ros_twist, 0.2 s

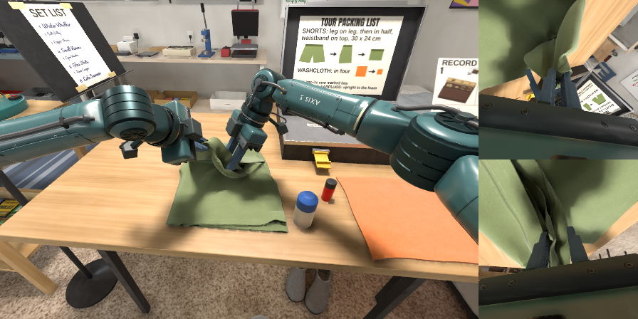R 550 72 868, -12 43 -90, -89 -45 -10, 28. L 524 134 931, 70 -25 -67, 71 24 66, 10. Base. Head 5 36. Camera 116 8 1191, 81 7 -59, 9 -100 0

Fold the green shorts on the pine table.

right_twist: {linear: {x: 0.002, y: 0.003, z: -0.002}, angular: {x: 0.00, y: 0.00, z: 0.00}}
right_gripper: {position: 0.028}
left_twist: {linear: {x: 0.000, y: 0.000, z: 0.000}, angular: {x: 0.00, y: 0.00, z: 0.00}}
left_gripper: {position: 0.005}
cmd_vel: {linear: {x: 0.000, y: 0.000}, angular: {z: 0.00}}
head: {pan: 0.00, tilt: 0.00}
